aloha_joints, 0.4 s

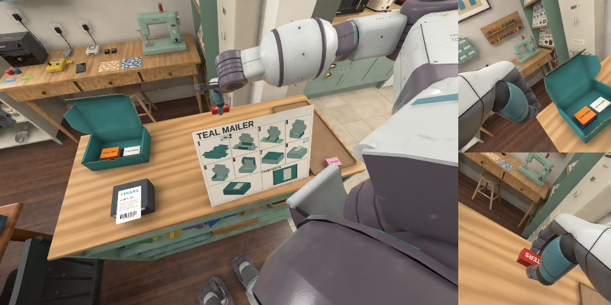R joints 104 71 -110 128 43 -74 90, 575 -330 166, 1 0 -100, 93 -37 1, 22, tips 21 35 153, 30 78 154, 6 79 154. L joints 66 50 -39 85 87 -67 -14, 785 296 281, 3 -24 -97, -78 61 -17, 0, tips 15 -53 152, 26 -62 154, 9 -56 78. Torso joints 558. Base. Head -36 56. Camera 100 -41 646, 45 -33 -83, -58 -81 0
[1.149, 0.868, -0.689, 1.490, 1.524, -1.171, -0.248, 0.00, 0.015, -0.053, 0.152, 0.026, -0.062, 0.154, 0.009, -0.056, 0.078, 1.807, 1.236, -1.914, 2.241, 0.744, -1.287, 1.579, 0.19, 0.021, 0.035, 0.153, 0.030, 0.078, 0.154, 0.006, 0.079, 0.154, 0.558, 0.000, 0.000, 0.000, -0.621, 0.977]

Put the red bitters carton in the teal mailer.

[1.147, 0.867, -0.690, 1.488, 1.525, -1.170, -0.250, 0.00, 0.026, -0.086, 0.137, 0.032, -0.031, 0.138, 0.009, -0.056, 0.078, 1.795, 0.993, -1.896, 2.195, 0.775, -1.402, 1.748, 0.06, 0.023, 0.056, 0.147, 0.030, 0.064, 0.150, 0.007, 0.071, 0.152, 0.559, 0.000, 0.000, 0.000, -0.621, 0.977]
